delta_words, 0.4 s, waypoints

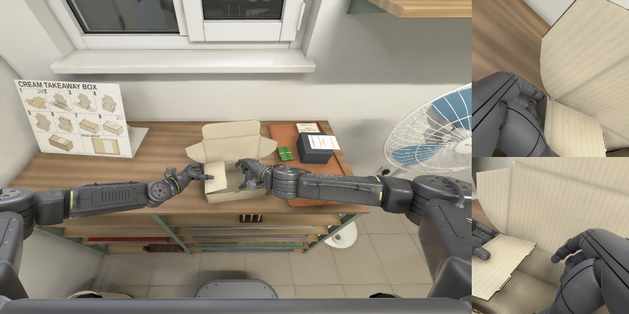R 11 532 339, -52 85 6, -16 -17 97, 47, tips 13 -2 104, 12 81 105, 5 36 62, -8 34 55, -18 33 50. L -101 565 384, 95 22 23, 30 -38 -87, 54, tips 11 7 104, 13 -82 106, 5 -37 62, -8 -34 55, -18 -33 50. Base. Head 0 52. Camera 1404, 0 78 62, 100 0 0

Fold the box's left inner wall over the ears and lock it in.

R left 26 up 3 near 20 tipaway 6 cw 16 tipleft 10 open 1t500499500i499500500m500500500r500499499l500500500 L down 2 away 1 tipaway 0 close 14t496495501i500499500m500500500r500500500l500500500 B500500500
